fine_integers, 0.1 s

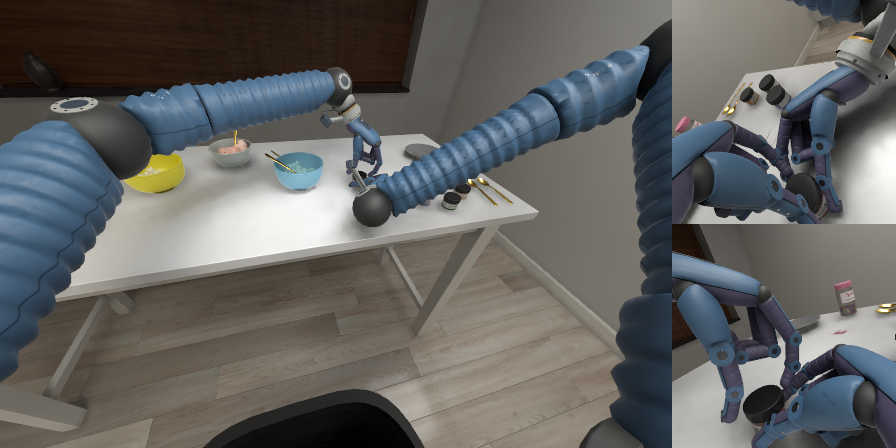R 732 -263 16, 88 19 -43, 26 -96 10, 20, tips 13 18 145, 13 69 142, 6 38 66, -9 36 57. L 742 -265 48, 2 4 -100, 45 89 5, 31, tips 16 -8 144, 15 -74 142, 6 -35 71, -9 -32 65. Camera 151 -26 377, 73 -21 -66, -25 -97 4
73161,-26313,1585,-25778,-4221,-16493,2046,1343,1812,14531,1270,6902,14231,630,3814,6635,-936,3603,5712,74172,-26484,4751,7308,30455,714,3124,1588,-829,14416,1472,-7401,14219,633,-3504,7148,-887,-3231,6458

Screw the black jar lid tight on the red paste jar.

73151,-26331,1399,-25796,-4235,-16458,593,1168,4741,14372,1770,3592,12940,642,3738,6473,-932,3542,5720,74090,-26574,4832,620,31332,622,2999,1603,-773,14413,1475,-7406,14216,634,-3278,7685,-892,-3151,6946
